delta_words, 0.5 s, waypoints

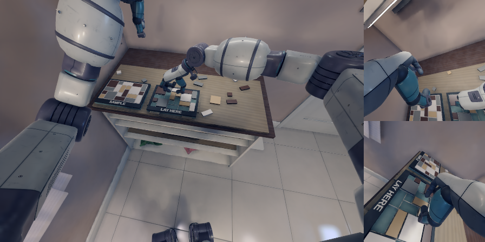R -46 560 560, 1 100 0, -97 1 22, 16, tips 24 33 133, 26 84 136, 9 54 92. L -161 279 620, 0 100 0, 16 0 -99, 33, tips 23 -22 138, 24 -95 140, 9 -54 93. Base. Camera 615, 0 84 55, 100 0 0

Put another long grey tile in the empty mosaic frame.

R right 94 up 5 away 89 cw 32 open 1t500499500i500500500m500500501 L right 0 open 1t500500500i500500500m500500500 B500500500
